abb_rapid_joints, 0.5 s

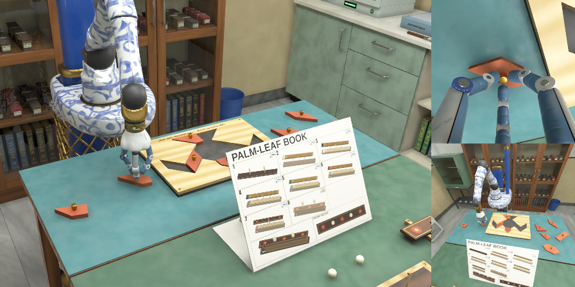R joints 0 33 -9 113 8 34 -47, 483 -52 40, 0 0 -100, 84 54 0, 16, tips 0 -14 147, 15 9 146, -14 9 147. Torso joints 534. Base. Camera 1629 -527 849, -72 48 -50, 53 85 4
MoveAbsJ [-0.2,33.0,-8.7,113.0,8.2,34.5,-46.7], vmax, fine, tool0;
g_MoveTo 16.3;
Set_thumb [0.0,-14.1,147.0];
Set_index [15.1,8.8,146.4];
Set_middle [-14.4,8.5,146.8];
Set_torso [534.5];
Set_base [0.0,0.0,0.0];

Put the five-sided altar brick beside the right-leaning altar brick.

MoveAbsJ [0.1,34.1,-8.4,113.0,8.4,33.3,-46.9], vmax, fine, tool0;
g_MoveTo 3.7;
Set_thumb [0.0,8.8,134.8];
Set_index [-10.3,-5.8,130.5];
Set_middle [11.6,-6.5,130.0];
Set_base [0.2,0.0,0.0];
